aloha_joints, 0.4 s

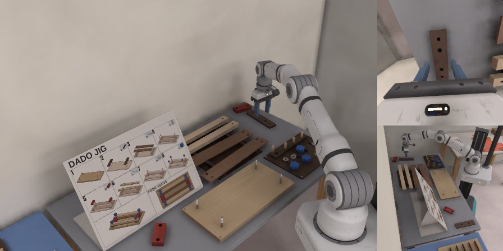R joints 89 64 46 0 71 -23, 78 -736 895, 0 0 -100, 91 41 0, 54. Torso joints 492. Base. Camera 665 849 1922, -12 -83 -55, -98 17 -4
[1.547, 1.109, 0.800, 0.003, 1.235, -0.395, 0.49, 0.492, 0.000, 0.000, 0.000]

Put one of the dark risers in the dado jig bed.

[1.546, 1.111, 0.807, 0.004, 1.224, -0.395, 0.49, 0.491, 0.000, 0.000, 0.000]
